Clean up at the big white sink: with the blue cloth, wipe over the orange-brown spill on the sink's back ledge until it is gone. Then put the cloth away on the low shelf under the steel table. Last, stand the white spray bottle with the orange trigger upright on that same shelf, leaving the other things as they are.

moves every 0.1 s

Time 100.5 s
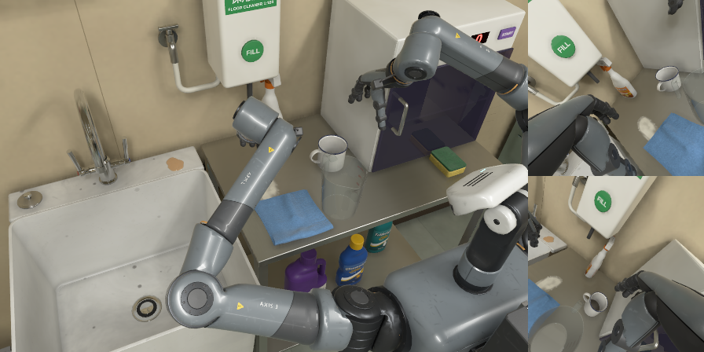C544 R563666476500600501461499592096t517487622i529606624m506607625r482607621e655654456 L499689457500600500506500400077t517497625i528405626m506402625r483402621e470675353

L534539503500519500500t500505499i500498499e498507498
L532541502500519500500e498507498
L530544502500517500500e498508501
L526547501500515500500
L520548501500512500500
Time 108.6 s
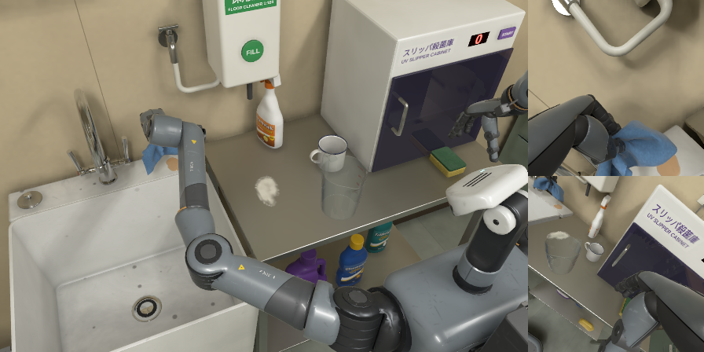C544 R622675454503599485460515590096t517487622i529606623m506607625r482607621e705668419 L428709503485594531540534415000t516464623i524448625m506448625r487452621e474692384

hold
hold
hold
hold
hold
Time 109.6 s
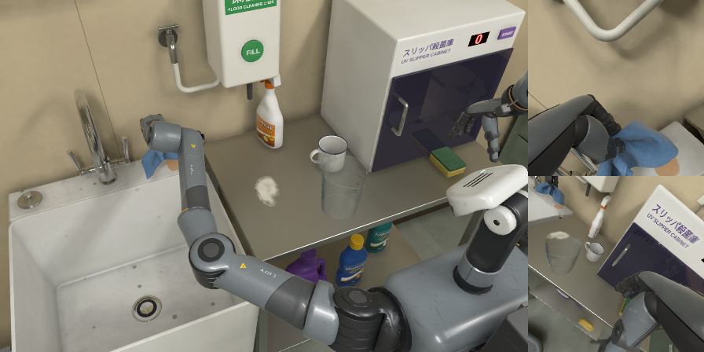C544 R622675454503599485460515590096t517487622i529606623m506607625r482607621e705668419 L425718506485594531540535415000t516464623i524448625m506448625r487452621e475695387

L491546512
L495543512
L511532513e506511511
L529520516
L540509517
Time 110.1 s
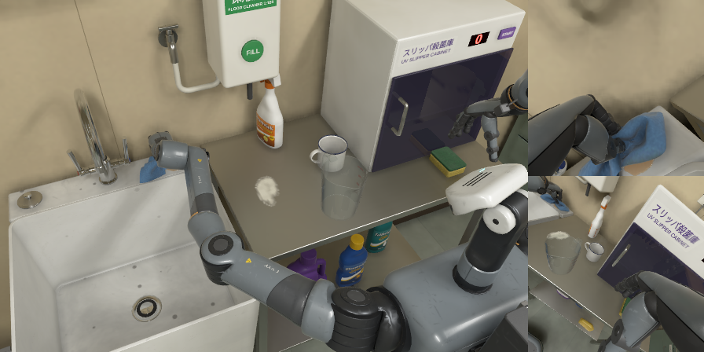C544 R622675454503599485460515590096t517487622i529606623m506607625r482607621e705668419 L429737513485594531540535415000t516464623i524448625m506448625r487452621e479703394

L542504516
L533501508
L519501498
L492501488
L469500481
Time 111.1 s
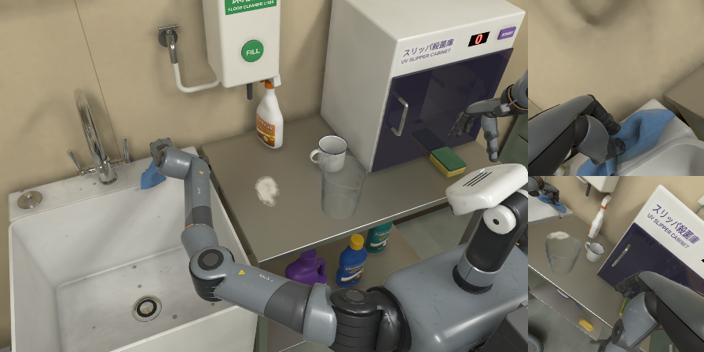C544 R622675454503599485460515590096t517487622i529606623m506607625r482607621e705668419 L430738506485594531540535415000t516464623i524448625m506448625r487452621e474703384

L541500512
L544501515
L536501509
L507500496
L475500484
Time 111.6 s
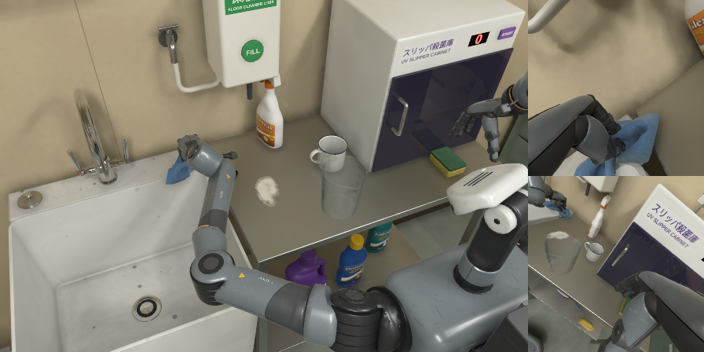C544 R623675454503599485460515591096t517487622i529606623m506607625r482607621e705668419 L447738510485594531540535415000t516464623i524448625m506448625r487452621e474706384

L457500480
L456500483e496491493
L469500494
L486500506
L512500516
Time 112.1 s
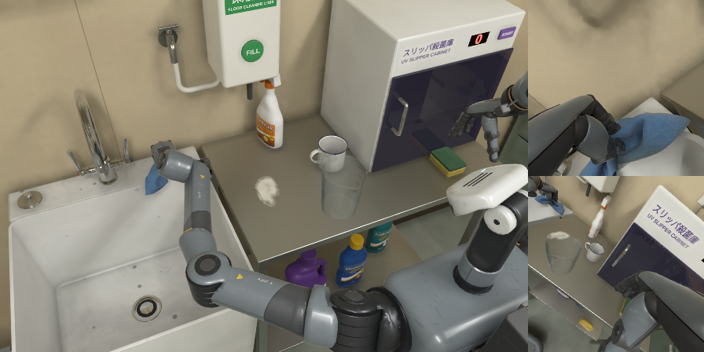C544 R622675454503599485460515590096t517487622i529606623m506607625r482607621e705668419 L430738504485594531540535415000t516464623i524448625m506448625r487452621e473703383

L532500520
L544498520
L544494516
L537481507
L530467498501501500500e495486493
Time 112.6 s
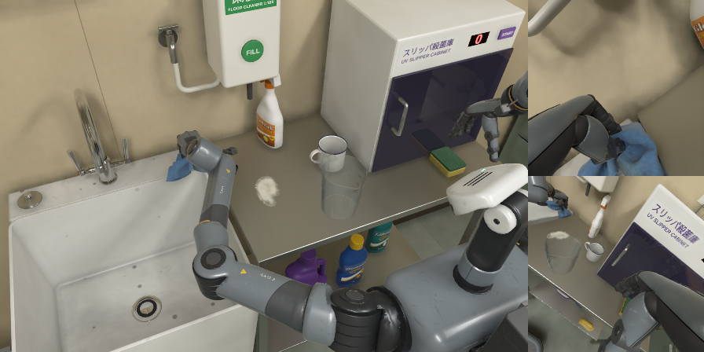C544 R622675455503599485460515591096t517487622i529606623m506607625r482607621e705668419 L449735513485594531540535415000t516464623i524448625m506448625r487452621e476705387

L526458488502504501500
L526457481503506502500
L531461478505510502500
L535467476506513503500
L538475475507515503500
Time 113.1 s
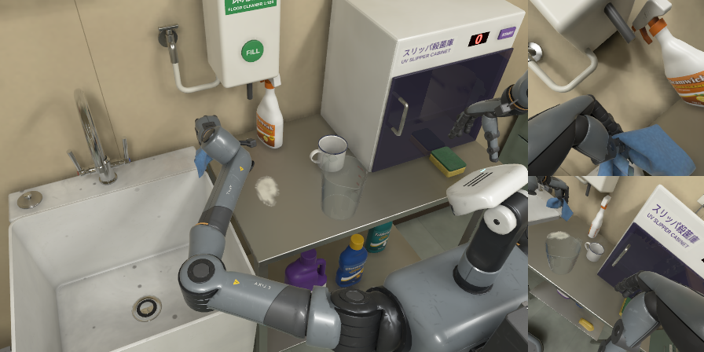C544 R622675454503599485460515590096t517487622i529606623m506607625r482607621e705668419 L465714504486590540527543414000t516463623i524448625m506448625r487452621e470697374

L538482475508516503500
L537489477508517503500
L533494480508516502500
L526497484507513501500e498496477
L518499489505509501500e499495484
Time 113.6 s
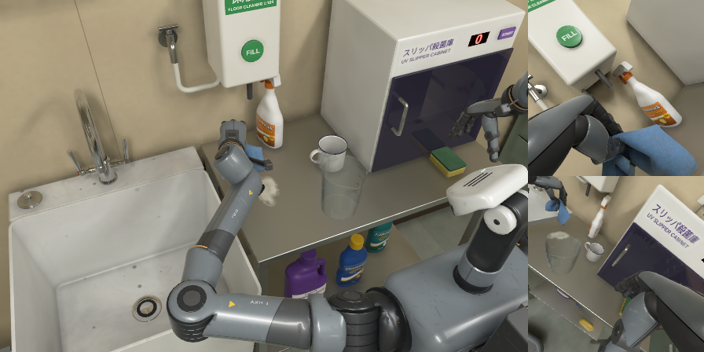C544 R622675454503599485460515590096t517487622i529606623m506607625r482607621e705668419 L483707493495583556502556417000t517463623i524448626m506448625r487452621e467695358

L509500495502505501500
hold
L500500500
L500500500500500499500
hold
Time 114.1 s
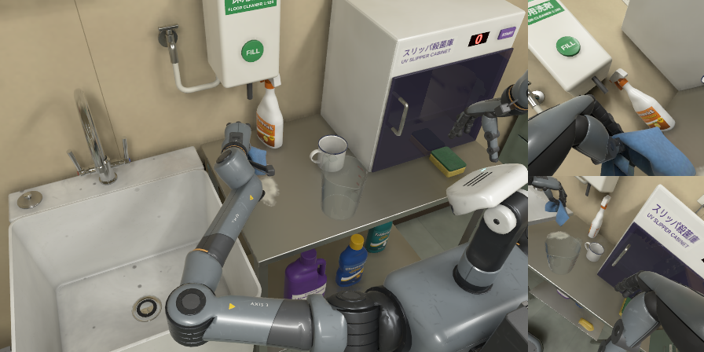C544 R622675454503599485460515590096t517487622i529606623m506607625r482607621e705668419 L486707492497582558498558418000t517463623i524448626m506448625r487452621e467694356

hold
hold
hold
hold
hold
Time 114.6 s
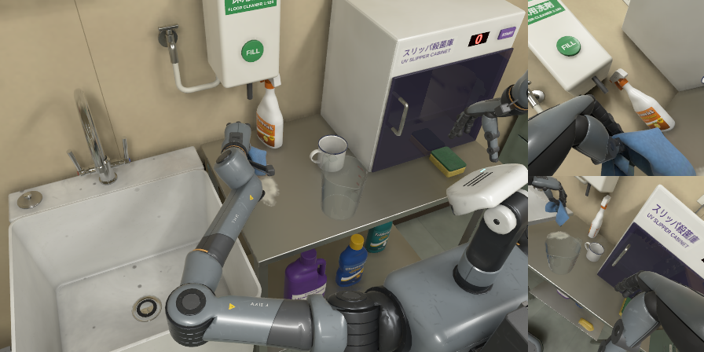C544 R622675454503599485460515590096t517487622i529606623m506607625r482607621e705668419 L486707492497582558498558418000t517463623i524448626m506448625r487452621e467694356

hold
hold
hold
hold
hold
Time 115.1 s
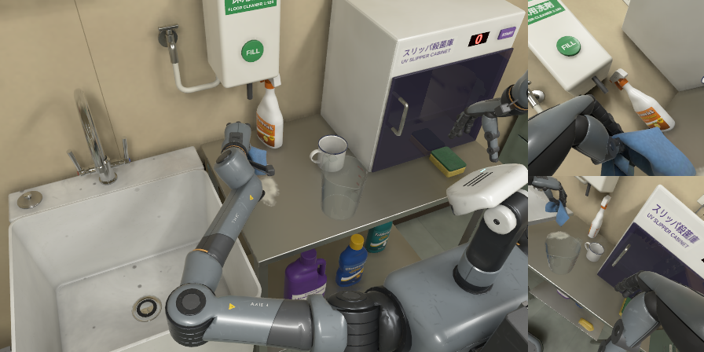C544 R622675454503599485460515590096t517487622i529606623m506607625r482607621e705668419 L486707492497582558498558418000t517463623i524448626m506448625r487452621e467694356

hold
hold
hold
hold
hold
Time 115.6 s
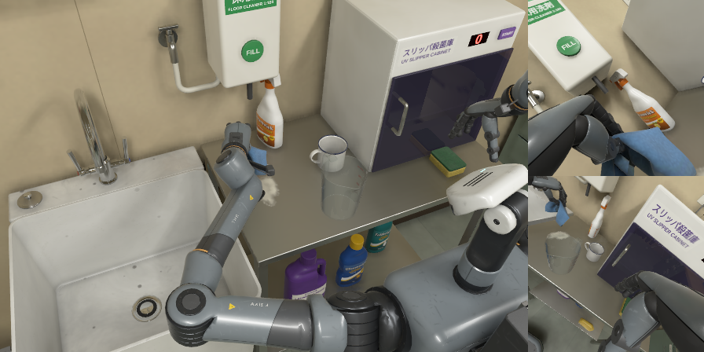C544 R622675454503599485460515590096t517487622i529606623m506607625r482607621e705668419 L486707492497582558498558418000t517463623i524448626m506448625r487452621e467694356

hold
hold
hold
hold
hold
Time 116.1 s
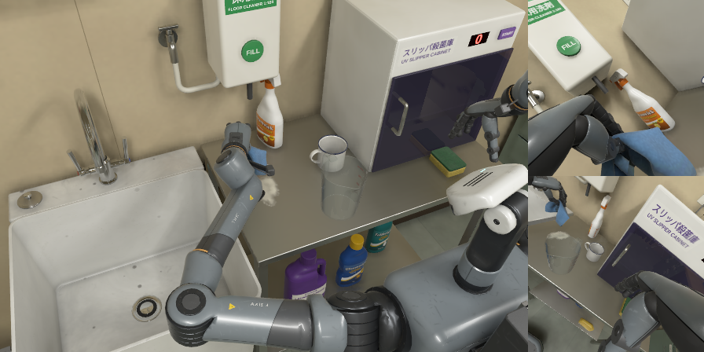C544 R622675454503599485460515590096t517487622i529606623m506607625r482607621e705668419 L486707492497582558498558418000t517463623i524448626m506448625r487452621e467694356

hold
hold
hold
hold
hold
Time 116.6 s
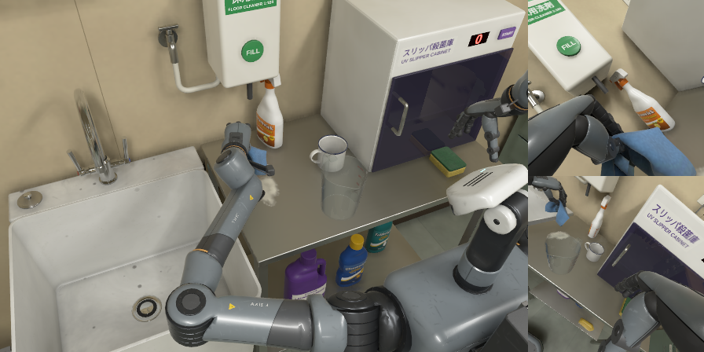C544 R622675454503599485460515590096t517487622i529606623m506607625r482607621e705668419 L486707492497582558498558418000t517463623i524448626m506448625r487452621e467694356

hold
hold
hold
hold
hold
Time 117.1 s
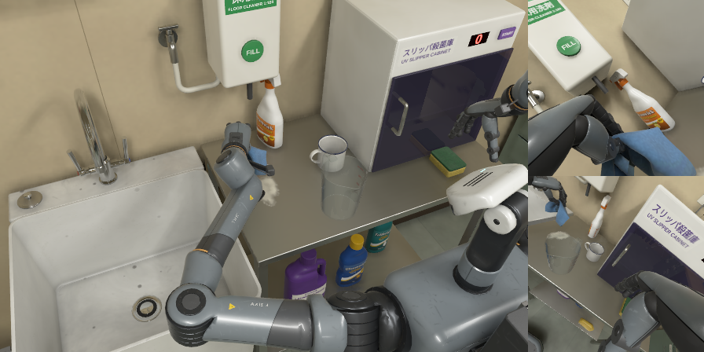C544 R622675454503599485460515590096t517487622i529606623m506607625r482607621e705668419 L486707492497582558498558418000t517463623i524448626m506448625r487452621e467694356

hold
hold
hold
hold
hold
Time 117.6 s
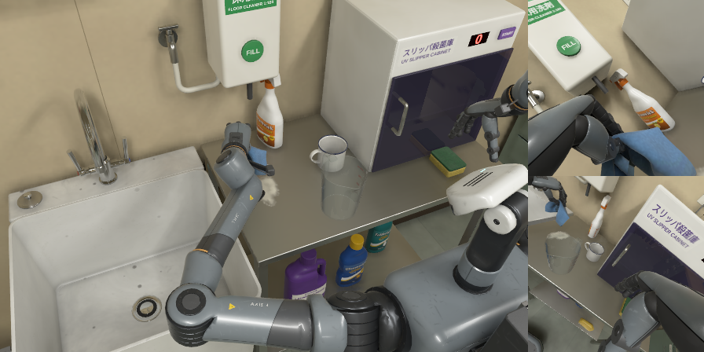C544 R622675454503599485460515590096t517487622i529606623m506607625r482607621e705668419 L486707492497582558498558418000t517463623i524448626m506448625r487452621e467694356

hold
hold
hold
hold
L505498493502504501500
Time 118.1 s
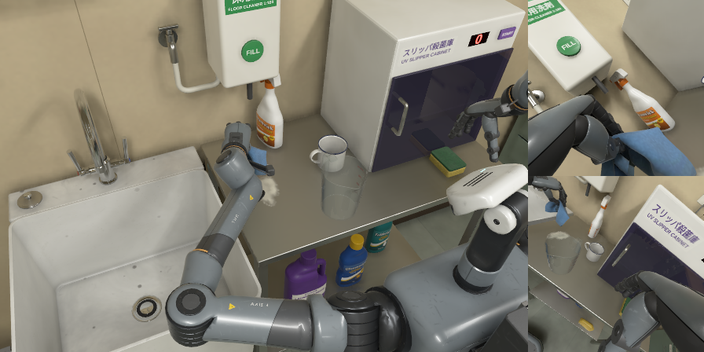C544 R622675454503599485460515590096t517487622i529606623m506607625r482607621e705668419 L486707492497582558498558418000t517463623i524448626m506448625r487452621e467694356

L510496487504508501500
L515494480506512501500
L519493476508515501500
L522492474508516501500
L522492474507517501500
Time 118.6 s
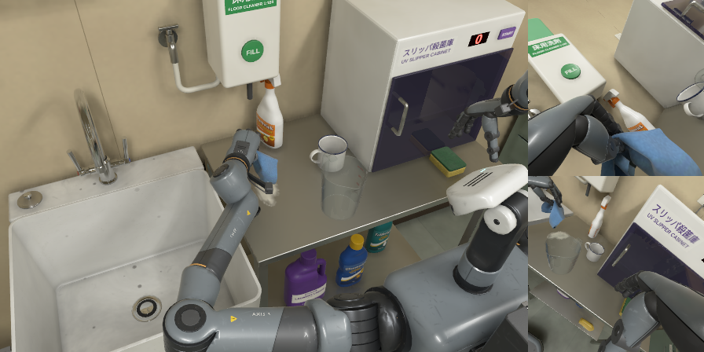C544 R622675454503599485460515590096t517487622i529606623m506607625r482607621e705668419 L494704482509574566480566428000t517463623i524448626m506448625r487452621e468689345

L522491475507518501500
L522490476508518501500
L522489476507518501500
L522490477506518501500
L521489478506518500500
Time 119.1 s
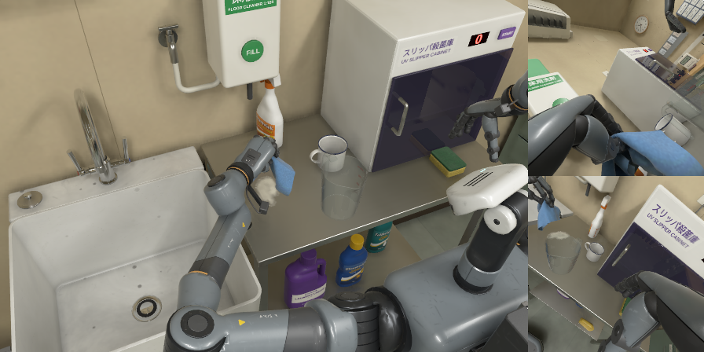C544 R622675454503599485460515590096t517487622i529606623m506607625r482607621e705668419 L507698469529566570458574448000t517463623i524448626m506448625r487452621e472679336

L521489479507518500500
L521488479507519501500
L521487480506519501500
L520487482506518500500
L521487482506518500500
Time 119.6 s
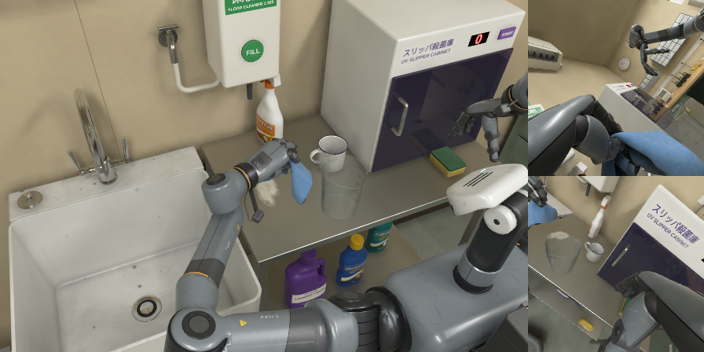C544 R622675454503599485460515590096t517487622i529606623m506607625r482607621e705668419 L519691458551558564444579474000t517463623i524448626m506448625r487452621e472678336

L521486483506518501500
L521485483506518501500
L520485484506518501500
L520486484506518500500
L521486484506518500500
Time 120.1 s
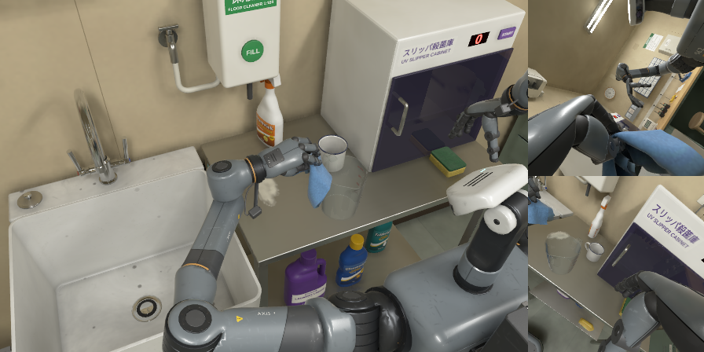C544 R622675454503599485460515590096t517487622i529606623m506607625r482607621e705668419 L530683448569552550439579503000t517463623i524448625m506448625r487452621e470681341

L523486484506518500500
L526489483507518499500
L529495481507517497500
L534504478506516494500
L538513476505513492500
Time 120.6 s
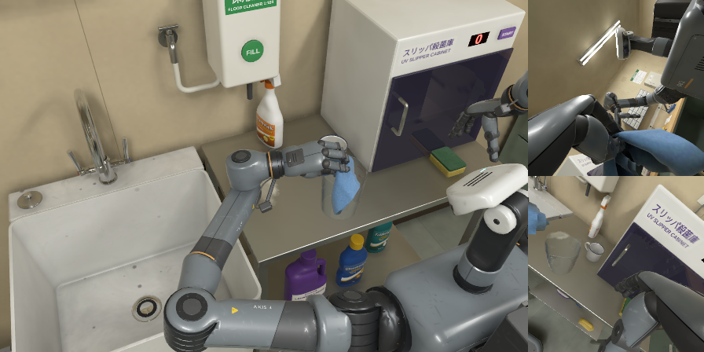C544 R622675454503599485460515590096t517487622i529606623m506607625r482607621e705668419 L546679438584543532448579531000t517463623i524448625m506448625r487452621e468687350

L538524476503508490500
L536533478501503489500
L532540481500499488500
L529544484498496488500
L527547485497494488500e501530492
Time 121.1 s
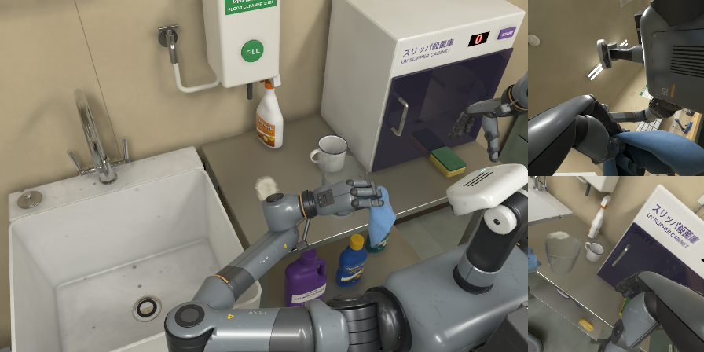C544 R622675454503599485460515590096t517487622i529606623m506607625r482607621e705668419 L565696426593524529466588535000t517463623i524448625m506448625r487452621e468700349

L524548486497492489500
L522549488496491489500
L521550490496491489500
L520550491496490489500
L517547492496491490500
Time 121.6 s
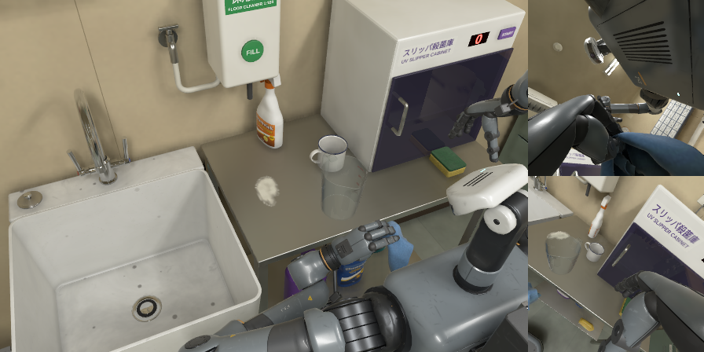C544 R622675454503599485460515590096t517487622i529606623m506607625r482607621e705668419 L577722421590506543482595524000t517463623i524448625m506448625r487452621e472723344

L513538493497493493500
L509526495498495495500
L505514498499497497500
hold
hold
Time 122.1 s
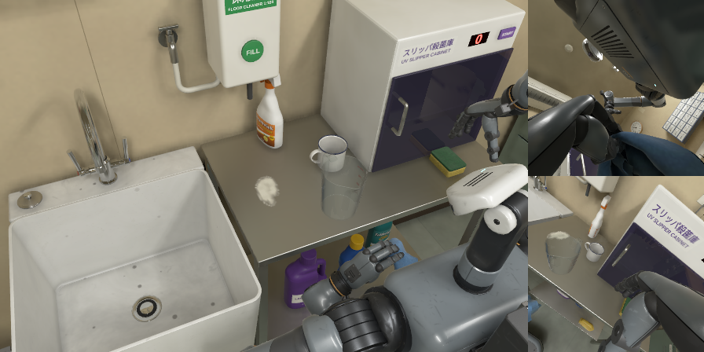C544 R622675454503599485460515590096t517487622i529606623m506607625r482607621e705668419 L581734419586499551489597520000t516463623i524448625m506448625r487452621e478735341

hold
hold
hold
R500501500 L500501500
R500505500e500506501 L500504500e498502502
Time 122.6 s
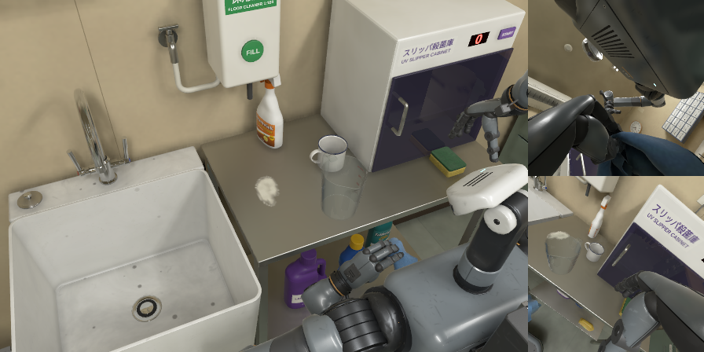C544 R622675454503599485460515590096t517487622i529606623m506607625r482607621e705668419 L581734419586500551489597519000t516463623i524448625m506448625r487452621e478734341

R500510500e500512501 L500510500e498508502
R500516500e500518501 L500516500e499516501
R500521500e500521499 L500521500e500521500
R500526500e501523497 L500526500e501523500
R500525500e502522497 L500525500e501522500
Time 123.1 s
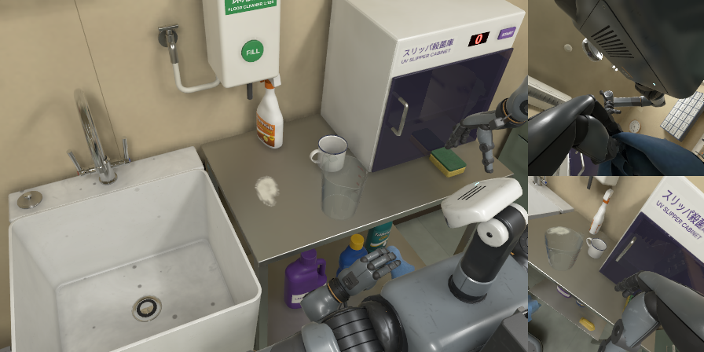C544 R622685454503599485460515590096t517487622i529606623m506607625r482607621e705677418 L581744419586500551489597519000t516463623i524448625m506448625r487452621e478743342

R500522500e501521499 L500522500e500521500
R500522500e501522499 L500522500e500521500
R500520500e500521500 L500521500e500521499
R500520500e500521500 L500520500e500520499
R500521500e500521500 L500520499e500520500
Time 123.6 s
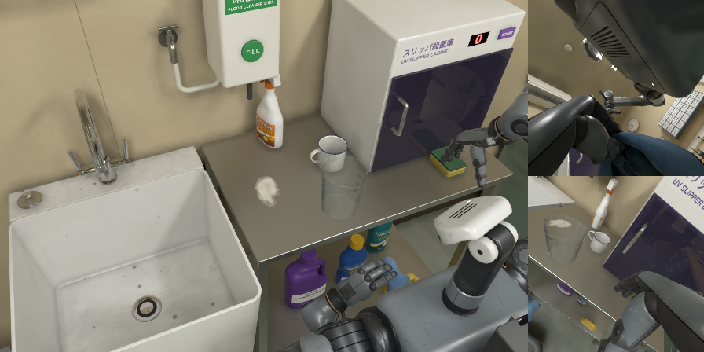C544 R622697454503599485460515590096t517487622i529606623m506607625r482607621e705689418 L581756419586500551489597519000t516463623i524448625m506448625r487452621e478755342

R500521500e500521499 L500521500e500520500
R500519500e500521500 L500519500e500520500
R500520500e500521500 L500520500e500521500
R500520500e500522500 L500520500e500521500
R500520500e500522501 L500521500e500521500
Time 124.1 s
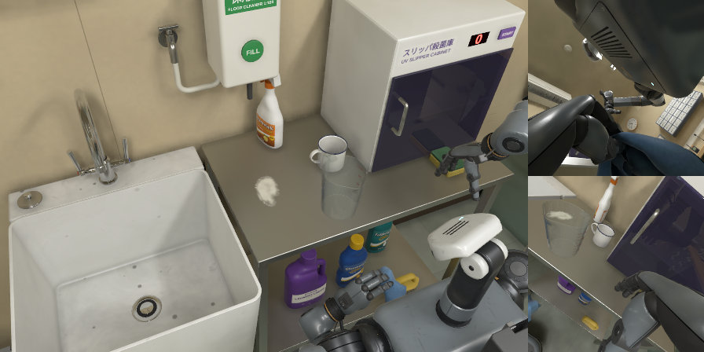C544 R622708454503599485460515590096t517487622i529606623m506607625r482607621e705700418 L581767419586500551489597519000t516463623i524448625m506448625r487452621e478766342

R500521500e500522500 L500521500e500521500
R500521499e500522500 L500521500e500521500
R500520499e500522501 L500520500e500521499
R500516500e499521503 L500516500e499519499
R500511500e499516504 L500511500e499514499
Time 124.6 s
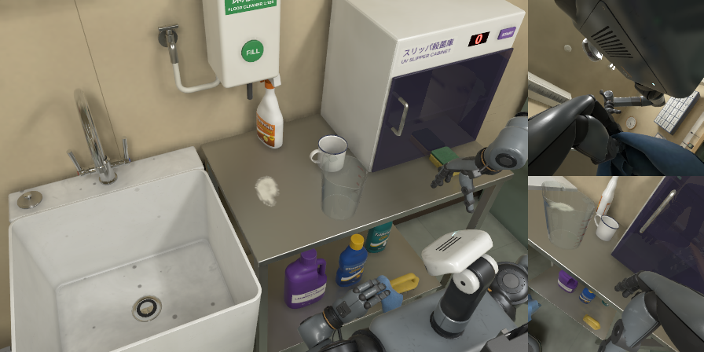C544 R622718454503599485460515591096t517487622i529606623m506607625r482607621e705711418 L581778419586500551489597519000t516463623i524448625m506448625r487452621e478777341

R500505500
hold
hold
hold
hold
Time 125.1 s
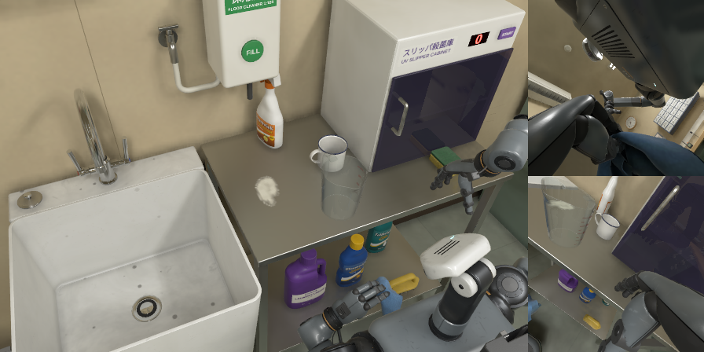C544 R622720454503599485460515590096t517487622i529606623m506607625r482607621e705713419 L581779419586500551489597519000t516463623i524448625m506448625r487452621e478778341

hold
hold
hold
hold
hold
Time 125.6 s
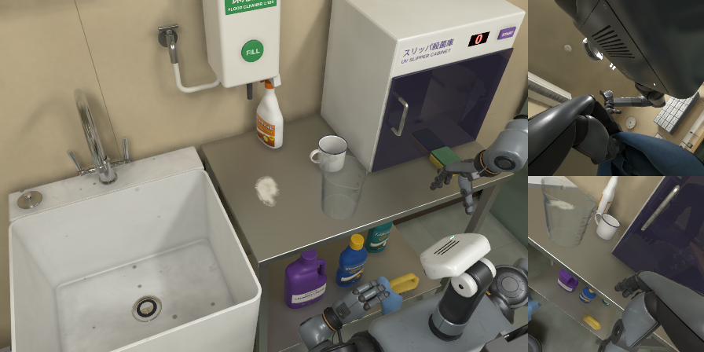C544 R622720454503599485460515590096t517487622i529606623m506607625r482607621e705713419 L581779419586500551489597519000t516463623i524448625m506448625r487452621e478779341

hold
hold
L495505502498497499500
L489510504496493498500
L483514507494489496500
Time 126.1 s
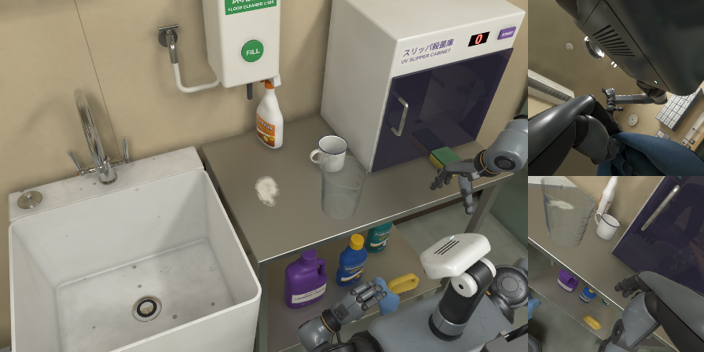C544 R622720454503599485460515590096t517487622i529606623m506607625r482607621e705713419 L579781420584500555489598516000t516463623i524448625m506448625r487452621e478779339

L478517510492486495500
L476520511491484495500
L476521512491483494500
L475521512491483494500
L475520513491484494500
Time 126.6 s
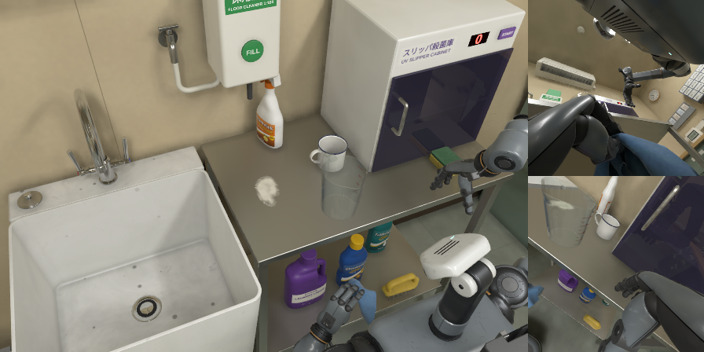C544 R622720454503599485460515590096t517487622i529606623m506607625r482607621e705713419 L566791427565503576498600498000t516463623i524448625m506448626r487452621e483781328

L475520514491484495500
L475520514491483495500
L475520514491483495500
L476520515491484495500e514511489
L476520516491484495500e514512491
